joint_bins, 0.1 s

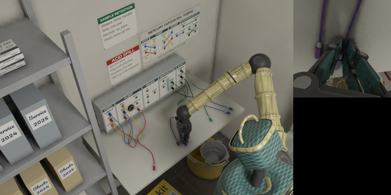R joints 127 41 43 124 -73 -59 -84, 592 -169 20, -5 2 -100, -51 -86 0, 14. Torso joints 576. Base. Camera -166 687 1539, 56 -44 -71, -67 -74 -7

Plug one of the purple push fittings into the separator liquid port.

130 130 131 128 130 124 129 1 130 128 128 128
